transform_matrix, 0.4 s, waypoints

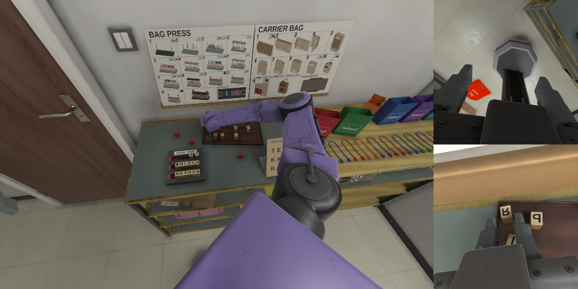R 609 -514 68, 63 -44 -64, -57 -82 0, 27. L 427 176 406, 0 0 -100, 0 -100 0, 94. Head -46 51. Camera 102 -55 691, 44 -45 -78, -72 -69 0
right matrix: 0.530 -0.572 0.625 0.609 -0.366 -0.820 -0.440 -0.514 0.765 0.004 -0.645 0.068; gripper: 0.027
left matrix: 1.000 0.001 0.001 0.427 0.001 -1.000 0.000 0.176 0.001 0.000 -1.000 0.406; gripper: 0.094
head: -0.807 0.890

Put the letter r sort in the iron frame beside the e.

right matrix: 0.528 -0.576 0.623 0.632 -0.369 -0.817 -0.443 -0.528 0.764 0.004 -0.645 0.045
left matrix: 1.000 0.002 0.000 0.427 0.002 -1.000 0.000 0.176 0.000 0.000 -1.000 0.406
